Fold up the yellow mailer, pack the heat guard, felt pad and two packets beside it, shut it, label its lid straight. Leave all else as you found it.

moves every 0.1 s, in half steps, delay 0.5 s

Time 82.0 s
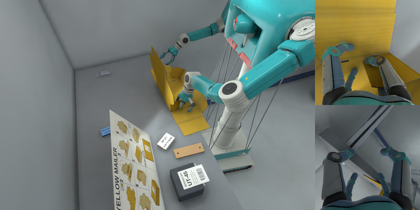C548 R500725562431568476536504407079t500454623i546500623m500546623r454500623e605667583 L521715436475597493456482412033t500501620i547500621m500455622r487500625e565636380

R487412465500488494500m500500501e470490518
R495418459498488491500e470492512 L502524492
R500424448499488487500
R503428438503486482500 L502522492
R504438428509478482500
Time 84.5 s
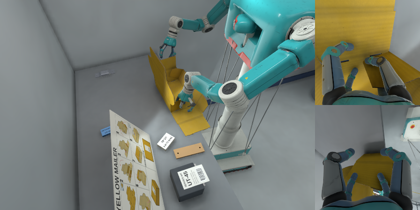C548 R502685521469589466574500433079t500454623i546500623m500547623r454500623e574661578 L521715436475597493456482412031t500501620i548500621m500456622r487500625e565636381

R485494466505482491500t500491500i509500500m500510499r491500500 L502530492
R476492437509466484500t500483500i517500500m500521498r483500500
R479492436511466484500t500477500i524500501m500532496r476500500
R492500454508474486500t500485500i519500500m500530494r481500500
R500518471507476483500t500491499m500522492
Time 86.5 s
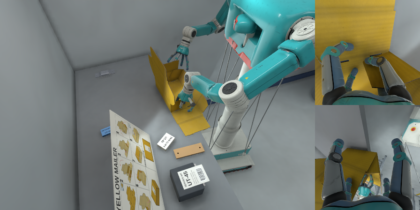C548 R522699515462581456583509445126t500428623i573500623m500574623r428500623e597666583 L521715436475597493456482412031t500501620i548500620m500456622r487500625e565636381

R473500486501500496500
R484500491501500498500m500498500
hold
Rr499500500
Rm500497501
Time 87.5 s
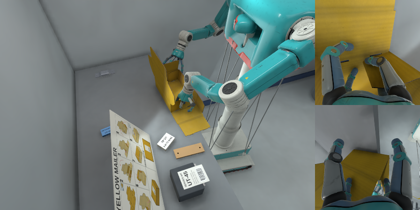C548 R512701510459579454581509442126t500428624i573500623m500574622r428500623e591668577 L521715436476597493456482412031t500501620i548500620m500456621r487500625e565636381

R504500472505488495500t500503500i496500500r506500501
R500500471507484496500i496500499r506500500
R497504474510480494500t500502499i496500499r505500500
R498506479512480487500t500502500i496500500r505500500
R499504483514482479500t500502499i494500500r506500500
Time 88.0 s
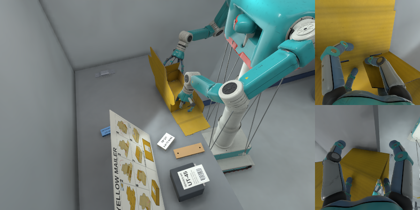C548 R513701508460579454582508443126t500432624i568500623m500573623r431500623e591668576 L521715436476597493456482412031t500501620i548500620m500456621r487500625e565636381

R499496487516484465500t500503500i494500500r506500500
R500488494520486452500i495500500r506500500e415474463
R499482496522488444500t500503500i494500500r507500500
R498480493522490446500i494500500r507500501
R490484491514492466500t500503500i494500500r507500501
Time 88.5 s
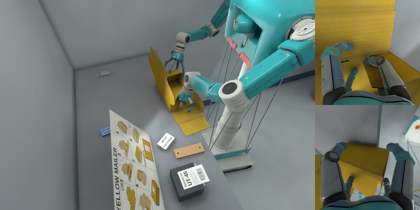C548 R513702502471584454589506455123t500436623i561500623m500572623r438500623e582667573 L521715436476597493456482412031t500501620i548500620m500456621r487500625e565636381

R483496487i494500500r507500501
R479506486501500502500t500503500i494500500r506500500
R477514485499502510500i495500500r506500500
R480520484504502514500t500503500i495500500r506500500
R484522485511502512500t500503500i495500500r506500501
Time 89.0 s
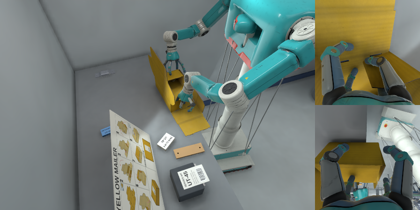C548 R514699501513594468590475464118t500440623i552500623m500572623r443500622e561660564 L521715436476597493456482412031t500501620i548500620m500456621r487500625e565636381

R487524488518502511500t500503500i495500500r506500501
R490524491521502514500t500503500i495500500r505500501
R493524494525502515500t500503500i495500500r505500500
R495524496525502515500t500504500i495500500r505500500
R494526500523502513500i495500500r500500501
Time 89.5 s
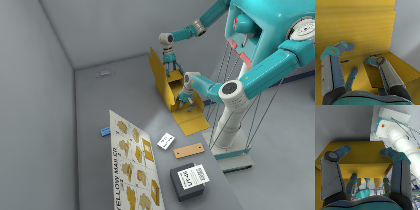C548 R510700497513595471590476464114t500444623i545500623m500572623r454500622e557658560 L521715436476597493456482412031t500501620i548500620m500456621r487500625e565636381

R493524504520500510500t500503500i495500500r499500500
R493518504513500506500t500503500i495500500r499500500
R495510503506500502500t500503500i495500500
R495508503t500503500i495500500
R496508501t500504500i495500500r501500500
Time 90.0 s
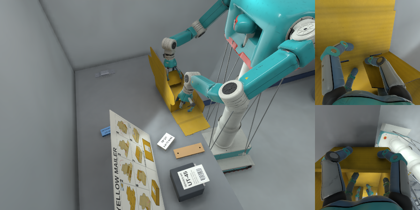C548 R508705496501599489592494461109t500449623i538500623m500572623r459500623e555658555 L521715436476597493456482412031t500501620i548500620m500456621r487500625e565636381

R498506501t500505500i495500500r501500500
R498506501t500505500i495500500
R498506501t500505500i495500500r501500500
R498506501t500505500i495500500r501500500
R498508501t500505500i495500500r501500500
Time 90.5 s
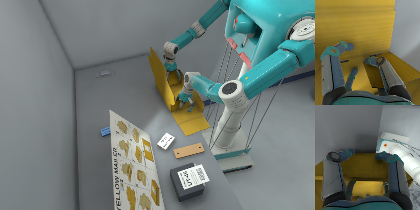C548 R507709497497600498592502461105t500454623i530500623m500572623r457500623e554657553 L521715436476597493456482412031t500501620i548500620m500456621r487500625e565636381

R498508501t500505500i498500500r501500500
R496506501t500505500i501500500r501500500
R496506499t500505500r500500501
Rt500505500
R498504499t500505500
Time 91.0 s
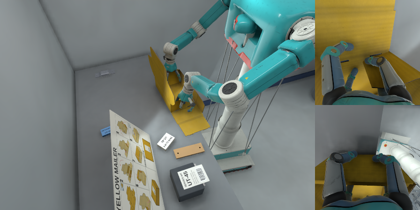C548 R507711497497600498592502461097t500461623i524500623m500572623r456500623e555658554 L521715436476597493456482412031t500501620i548500620m500456621r487500625e565636381

Rt500505500
R498502501t500505500r500500499
Rt500505500
R498502501t500505500
R498502499t500505500r501500500
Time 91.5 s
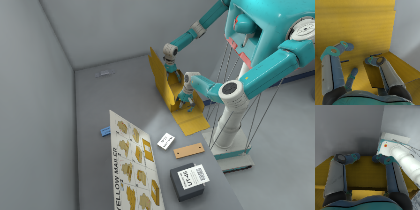C548 R507712497497600498592502461089t500469623i523500623m500572623r455500623e555658553 L521715436476597493456482412031t500501620i548500620m500456621r487500625e565636381

R498502499t500505500
Rt500505500
R498502499t500506497i490500496m500488503r512500499
Rt500519489i471500484m500462505r533500492
Rt500528479i460500469m500440497r548500479
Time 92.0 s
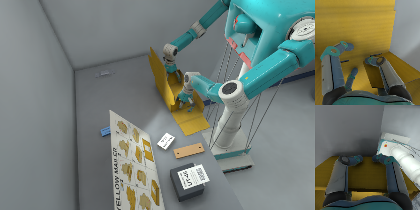C548 R507713497497600498592502461081t500477623i523500623m500572623r454500623e555658553 L521715436476597493456482412031t500501620i548500620m500456621r487500625e565636381

Rt500528478i464500469m500442489r543500477
R501498490t500522482i468500472r538500480
Rt500527484i464500470m500479483r532500480
R499498498500500500500
Rt500527481i463500468r532500478
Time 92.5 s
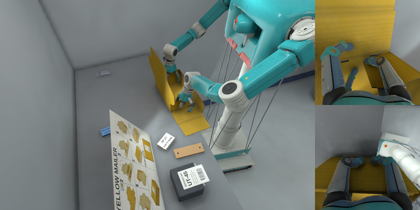C548 R507713498497600499592503460060t500485621i516500620m500558627r463500622e555658554 L521715436476597493456482412031t500501620i548500620m500456621r487500625e565636381

Rt500528476i464500463m500481487r532500475
Rt500528474i464500462m500482488r533500473
R498500499500500500500
hold
Rt500528473m500483490
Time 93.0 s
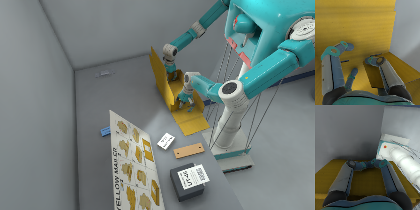C548 R506714500497600499592503461010t500496620i506500619m500519622r482500619e555658554 L521715436476597493455482412031t500500620i548500620m500456621r487500625e565636381

Rt500527473i465500462
Rt500527474i466500464m500484490r532500474
Rt500513489i482500486m500492496r518500490
Rt500498500i502500501m500501500r500500501
Rt500496500i504500501m500502500r499500500
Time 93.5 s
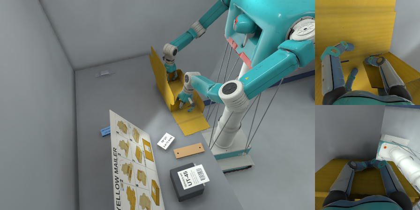C548 R506714500496600500592503462010t500496620i506500620m500519622r482500620e555658554 L521715436476597493455482412031t500500620i548500620m500456621r487500625e565636381

Rt500496500i505500501m500503500r497500500
Rt500496500i505500500m500503500r497500500
Rt500485501i514500501m500510500r489500501
Rt500485502i514500502m500512501r486500502
Ri512500502m500508501r489500502
Rm500501501r497500502
Rt500498501m500496501r503500501
Rm500494501r506500501
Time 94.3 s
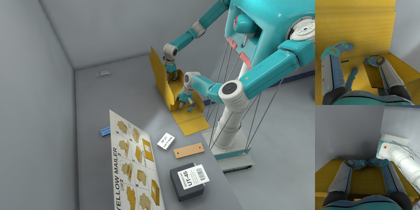C548 R507714500496600500592503461019t500490620i511500621m500523622r478500620e555658554 L521715436476597493456482412031t500500620i548500620m500456621r487500625e565636381

Rm500494500r506500500
Rr505500500
hold
R500486494496502499500r502500500
R502466484494502498500
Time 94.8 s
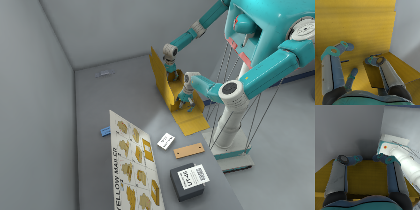C548 R506714500496600500592503461042t500475622i525500623m500531623r467500623e555658554 L521715436476597493456482412031t500500620i548500620m500456621r487500625e565636381

R503454482494502500500
R499450487494500500500
R498450493494500498500
R495446495t500501500i499500500
R495446495
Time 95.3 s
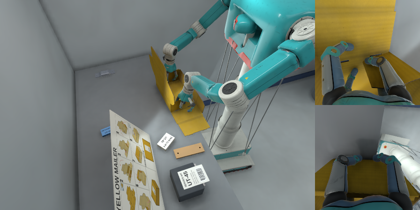C548 R507713499497600499592503461038t500474623i526500623m500525623r474500623e555658555 L521715436476597493455482412031t500500620i548500620m500456621r487500625e565636381

R495448495
R497460497
R496478499
R498492499
hold
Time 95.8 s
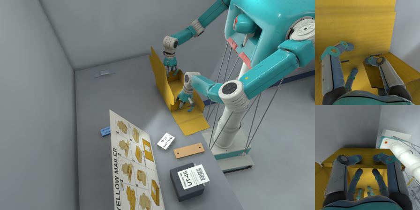C548 R507700496497600494592500460038t500474623i526500623m500525623r474500623e553656556 L521715436476597493455482412031t500500620i548500620m500456621r487500625e565636381

hold
hold
hold
hold
hold
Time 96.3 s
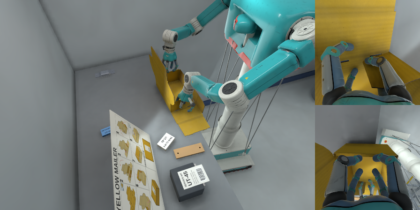C548 R507691496497600494592500460037t500475623i525500623m500525623r475500623e550653556 L521715436476597493456482412031t500500620i548500620m500456621r487500625e565636381

R498500501
hold
R496500499
hold
Rt500505500i495500500m500495500r505500500
R497502503502500501500
R495504505504500499500t500505500i495500500m500495500r505500500
R494504507505502497500t500505500i495500500m500495500r505500500
R493502504505502497500t500505500i495500500m500495500r505500500
R493502504t500505500i495500500m500495500r505500500
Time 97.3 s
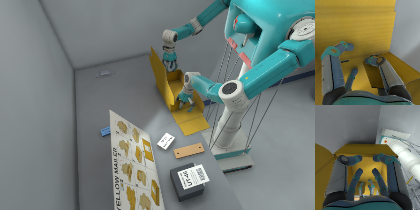C548 R507691496497600494592500460037t500475623i525500623m500525623r475500623e550653556 L521715436476597493456482412031t500500620i548500620m500456621r487500625e565636381

R495504505504500499500t500505500i495500500m500494500r506500500
R497508503t500505500i495500500m500494500r506500500
R498510499t500505500i495500500m500494500r506500500
R498512499t500505500i495500500m500494500r506500500
R496510499t500505500i494500500m500494500r506500500
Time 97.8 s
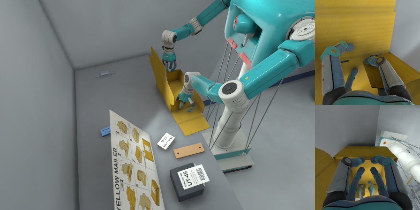C548 R506692497498600497591501459022t500483623i518500623m500518623r481500623e549653555 L521715436476597493456482412031t500500620i548500620m500456621r487500625e565636381

Rt500505500i494500500m500494500r506500500
R498502499t500505500i494500500m500494499r507500499
Rt500503499i496500498m500495498r505500498
Rt500506497i491500495m500491495r510500495
Rm500490495
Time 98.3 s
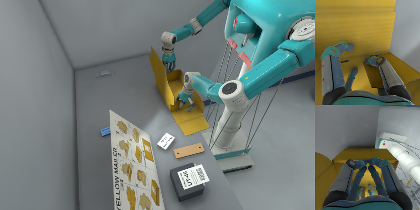C548 R506694498498600499591501459006t500491623i511500623m500510624r489500624e549653555 L521715436476597493456482412031t500500620i548500620m500456621r487500625e565636381

R498504499t500506497
R498510499m500491496
R498516499
R498520499
R498524501i492500496m500492496
R498526501t500505497r508500496
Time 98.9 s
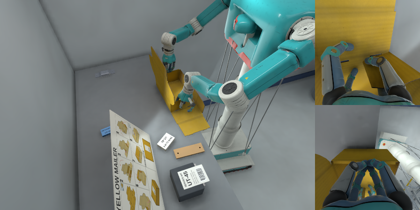C548 R506695498498600499591501459000t500494624i508500624m500506624r493500625e550653555 L521715436476597493456482412031t500500620i548500620m500456621r487500625e565636381

hold
R497528503m500493496
hold
hold
R497528503t500512493i483500490m500483490r518500489
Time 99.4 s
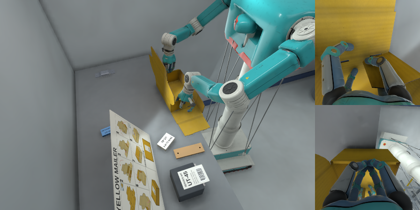C548 R506696498498600498591502459000t500494624i508500624m500506624r493500624e550653555 L521715436475597493456482412031t500501620i548500620m500456621r487500625e565636381

Rt500524482i467500473m500467472r534500471
Rt500533469i458500452m500458451r543500450
hold
R499526504i459500453m500459452r543500451
hold
R498522506t500530473i460500456m500460455r541500454
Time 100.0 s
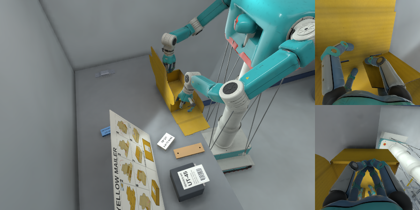C548 R506696498497600498591502459000t500494624i507500623m500506624r493500624e550653555 L521715436475597493456482412031t500501620i548500620m500456621r487500625e565636381

R500506506501502498500t500515487i474500477m500474476r527500475
R502488509499502498500t500489499i503500496m500502495r499500495
R502474509496502499500t500462501i537500501m500536501r465500500
R503468503i540500501m500541501r460500501
R502478501498500499500t500471501i533500502m500535502
R498490499
hold
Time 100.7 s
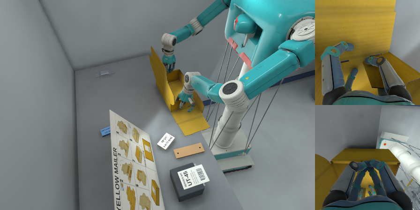C548 R505696498497600498591502459000t500495622i506500622m500505623r494500623e550653555 L521715436475597493456482412031t500500620i548500620m500456621r487500625e565636381

hold
hold
R500498494 Lr516500492
R513486468499500502500 L504524493t500496497i500500501m500499501r508500497
R526478439499500504500e492498469 L506518493t500501500i500500501m500500501r499500500
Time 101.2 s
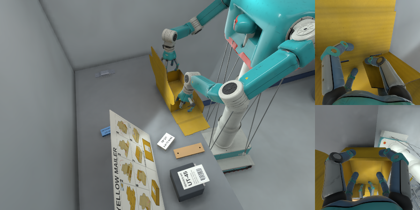C548 R506691499498600496591501458075t500455624i544500623m500544623r456500623e550652557 L521715436476597493456482412031t500500620i548500620m500456621r487500625e565636381

R519484420501500502500e478486452 L506516493t500502500i502500500m500498500r499500500
R506502421504500499500e476480437 L507514496t500503499i503500500m500497500r497500499
R497540443505500495500e491492443 L507512496t500504499i505500500m500495500r497500499
R494572469506500493500e505506460 L511504497t500515501i511500501m500489501r488500498
R494586490504500495500 L523470500499498504500t500535502i522500503m500478502r476500498
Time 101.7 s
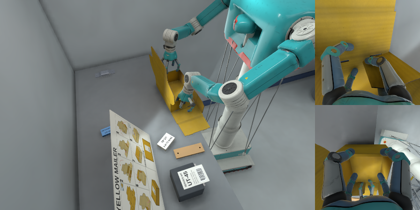C548 R508689495497600496591501458079t500454624i546500623m500546623r454500623e550653556 L521715436476597493456482412032t500501620i548500620m500456621r487500626e565636380

R495584496 L535430502501494504500t500544500i534500499m500466499r471500498
R497572497500500500500 L542404499504488507500t500540497i520500500m500479499r478500499
R498558499 L550408493506484510500t500514501i503500501m500496500
R500536500 L552428477509482507500t500498502i492500502m500507501
R500516500 L549454458508482500500i490500502m500509501r499500500
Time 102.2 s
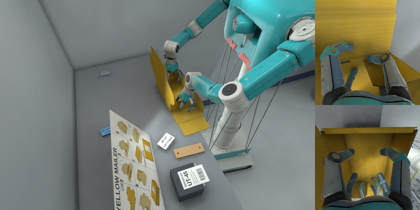C548 R509699480500600500591500458079t500454624i546500623m500546623r454500623e546651542 L523715436474596492457481412048t500513620i551500621m500452622r479500624e566636380

L548486435508482494500t500495501i492500500m500508500
L544510417509482490500i493500500m500507500
L542520412510482488500i493500500m500507500
L537518421510484488500i494500500m500507500
L525512447507490491500i493500500m500507500
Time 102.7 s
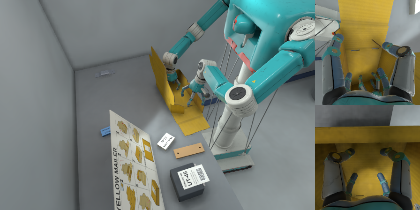C548 R508715480500600500591500458079t500454624i546500623m500546623r454500623e549653538 L535694433470595494469484406104t500549622i571500623m500431623r454500623e568630368

L513504475i493500500m500507500
L504500493i493500500m500507500
Li493500500m500507500
Li493500500m500506500
Li494500500
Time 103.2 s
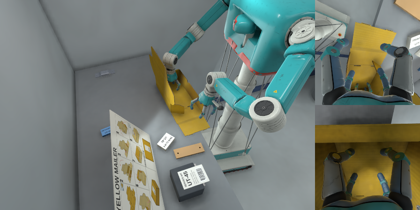C548 R508715479500600500591500458079t500454624i546500623m500546623r454500623e549653538 L545697412479598498483494402090t500546623i559500623m500443623r454500623e583627350

L502498501
hold
R504496501 L504498501
R506496502 L506496502
hold
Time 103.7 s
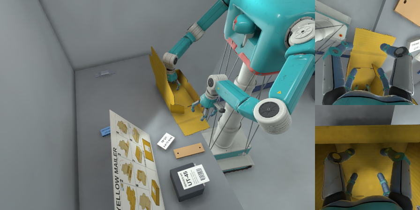C548 R507715479500600500591500458079t500454624i546500623m500546623r454500623e549653538 L546697410480598498484495401080t500546623i549500623m500452623r454500623e586626347

R502496501
hold
hold
R502500501
R502506501
R502510501
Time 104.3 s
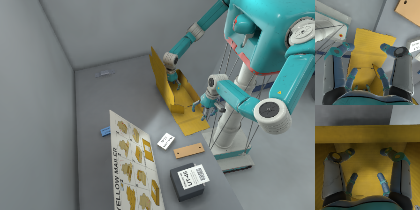C548 R508715480500600500591500458079t500454624i546500623m500546623r454500623e549653538 L547697410480598498484495401079t500546623i547500623m500454623r454500623e586626347

R502510501
R502510501
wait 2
R502502499
R502508499
R502514501
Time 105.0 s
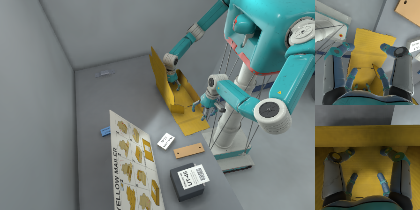C548 R508717480500600500591500458079t500454624i546500623m500546623r454500623e550654538 L547697410480598498484495401079t500546623i547500623m500454623r454500623e586626347

R502518501498500499500
R502520501
hold
hold
L492534469505490491500t500507500i507500500m500493500r493500500
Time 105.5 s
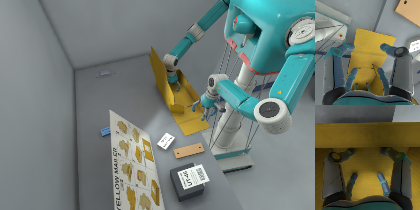C548 R508717480500600501591501458079t500454623i547500623m500546623r454500623e550654537 L547697410480598498484495401079t500546623i547500623m500454623r454500623e586626347

R504522501m500500501 L491566443509480482500t500515500i515500500m500485500r485500500
R502524501t500500499i498500502r499500501 L510568449509480482500t500522500i522500500m500478500r478500500
L534552474508486488500t500517501i520500500m500480500r480500500
R503524503 L555530503504492493500
L562510524t500505500
Rt500500501i496500502 L533500537t500503499
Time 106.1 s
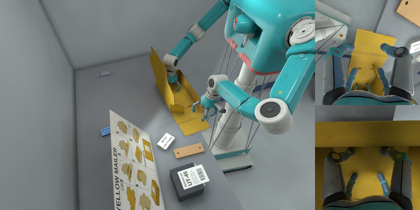C548 R508717479500600501591501458079t500454623i547500622m500546623r454500623e550653537 L547700408482598499486496401082t500548623i548500623m500452623r452500623e587627346

Rr497500501 L496498543
L475498545
Ri495500502 L469498537
L458498509500502500500
R503524503r496500501 L445496482498508499500
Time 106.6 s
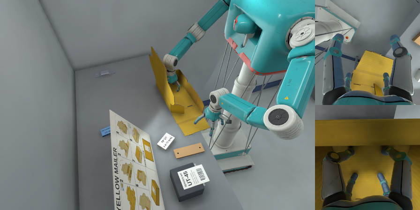C548 R508717479500600501591500458079t500454622i548500623m500546623r455500623e549653537 L557712404492600503498503400126t500571624i573500623m500427623r427500623e595631344

Ri494500502 L434496483498516499500
L430496499498526499500
L435498523496536499500
Ri493500502r495500502 L444500544496544499500
L451500557496538499500
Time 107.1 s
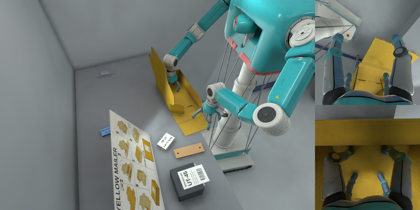C548 R508717479500600501591500458079t500454623i548500623m500546623r455500623e549653536 L553712412492600503497502400126t500573623i573500623m500427623r427500623e588635350

Rr494500501 L458500559498524499500
Ri492500501 L467500563500512500500
L474498570500504500500m500497499
Rr493500501 L481498576m500495498r498500499e467506563
Ri491500501 L484498572
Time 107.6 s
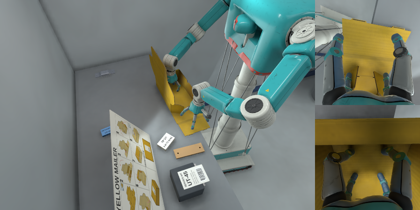C548 R508717479500600501591500458079t500454623i548500623m500546623r455500623e549653536 L536712415494600502470500405126t500573623i573500623m500428623r427500623e577632358

L495498548m500494498r496500498
Ri491500501m500500499r493500500 L499500518m500495498
Ri491500501r493500500 L480500496m500496498
R503524503r492500500 L460500487r497500498
Ri491500501 L468498489
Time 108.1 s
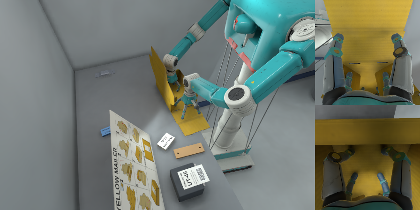C548 R508717479500600501591500458079t500454623i548500623m500546624r455500623e549653537 L529712432494600501458499409126t500573623i573500623m500430624r430500624e567634374

L485498494r497500499
Rm500500501r493500501 Lm500499500
Ri491500502
Lm500501500
Ri490500501 L498500499
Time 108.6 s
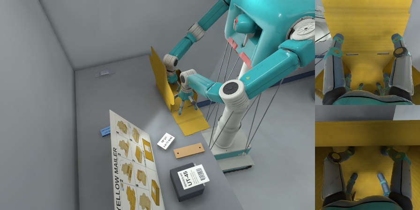C548 R508717479500600501591501458079t500454623i547500623m500546623r454500623e550653536 L524712437494600502459499409126t500573623i573500623m500426622r428500623e564634380

L496502499r499500499
L494502498r499500500
Lm500499500
hold
Lr501500500
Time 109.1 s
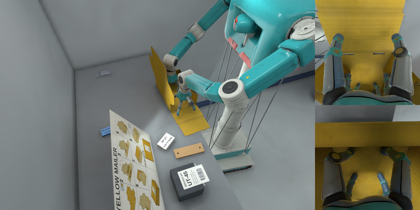C548 R508717480500600501591500458079t500454623i547500623m500546623r454500623e550653537 L523712437494600502459499409126t500573623i573500623m500426623r426500623e564633380

Rr493500501
L507500483t500492500i492500500m500508500r508500500
L527500449t500487500i488500500m500512500r512500500
L543496423499498502500t500488500m500511500r511500500
Rm500500499 L549490416498496506500t500491500i490500499m500511499r510500499
